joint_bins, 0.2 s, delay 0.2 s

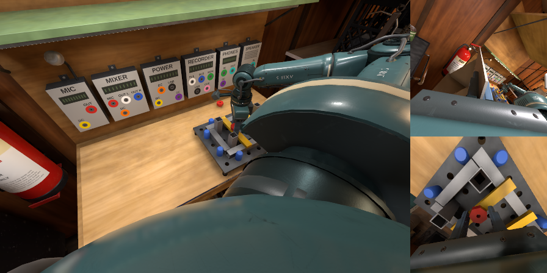R joints 74 101 -93 116 -96 72 -25, 290 -476 102, 0 0 -100, 66 -76 0, 43. L joints 50 124 -77 88 25 83 99, 293 539 408, 70 -71 -1, -62 -62 48, 3. Torso joints 462. Base. Head -49 48. Camera 81 -59 548, 44 -50 -74, -75 -66 0

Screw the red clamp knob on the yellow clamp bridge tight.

128 128 128 128 128 128 122 10 128 128 128 128 128 128 128 1 128 128 128 128 128 128
